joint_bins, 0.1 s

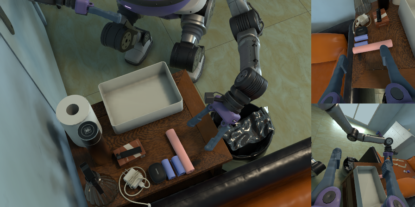R joints 65 11 -47 92 -70 70 -55, 426 105 288, -32 89 -31, 88 40 24, 100. L joints 35 36 6 74 65 -76 129, 647 449 95, 68 -44 -59, -60 -79 -10, 80. Torso joints 28. Camera 1091 597 1157, -41 -26 -88, -39 91 -9

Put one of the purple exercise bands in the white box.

128 128 128 128 128 128 128 255 147 121 118 99 124 129 118 204 128
